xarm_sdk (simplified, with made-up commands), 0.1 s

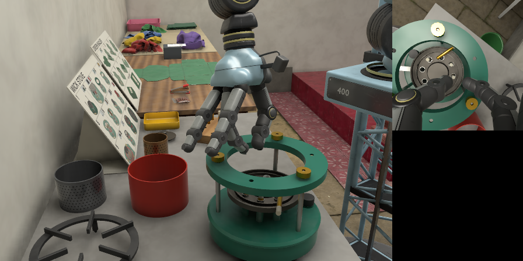R 538 24 229, 6 29 -95, 99 12 10, 16, tips 0 -20 176, 30 120 161, 0 18 178, -30 125 157. Base. Camera 967 553 540, -46 -79 -39, -86 51 -3
arm.set_servo_cartesian([537.8, 23.5, 229.4, 173.9, -16.3, 98.8])
arm.set_gripper_position(87)
arm.move_thumb(0.0, -20.5, 175.7)
arm.move_index(30.3, 119.8, 161.3)
arm.move_middle(0.0, 18.4, 177.9)
arm.move_ring(-30.3, 124.8, 156.8)
base.move(0.0, 0.0, 0.0)

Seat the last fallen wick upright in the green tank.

arm.set_servo_cartesian([547.2, 45.0, 245.1, 177.8, -13.4, 94.3])
arm.set_gripper_position(96)
arm.move_thumb(0.0, -21.0, 175.3)
arm.move_index(30.3, 122.4, 158.6)
arm.move_middle(0.0, 19.2, 177.9)
arm.move_ring(-30.3, 123.7, 157.3)
